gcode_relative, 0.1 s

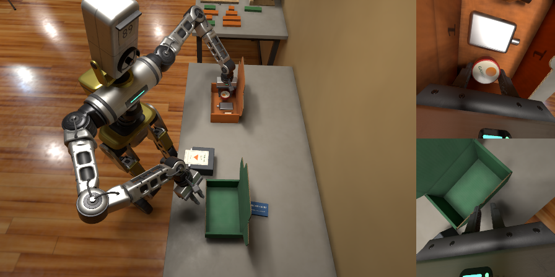R 485 -120 138, 50 0 -87, 0 -100 0, 22. L 222 508 40, 0 0 -100, -82 -57 0, 56. Base. Camera 694 -381 1117, -30 45 -84, 82 57 1

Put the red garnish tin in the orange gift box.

T2 G91 G1 X0.2 Y-0.1 Z-5.4 A0.0 B0.0 C0.0 S51.2
